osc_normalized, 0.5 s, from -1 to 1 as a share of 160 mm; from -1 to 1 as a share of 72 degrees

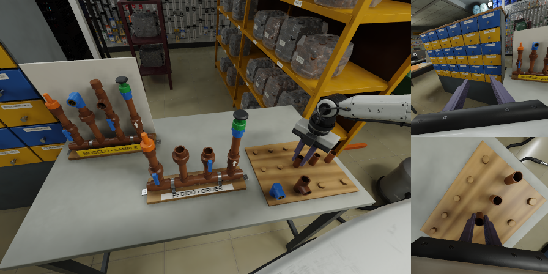R 387 -543 48, 0 -1 -100, -96 -27 0, 24. L 416 485 244, 96 21 -21, 21 -98 0, 62. Base. Head -24 45. Camera 144 -33 606, 65 -29 -71, -41 -91 0

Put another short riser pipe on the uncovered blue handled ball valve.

[-0.001, 0.000, 0.157, 0.000, 0.000, 0.000, 1.00, 0.000, 0.000, 0.000, 0.000, 0.000, 0.000, 0.02, 0.000, 0.000, 0.000, 0.000, 0.000]
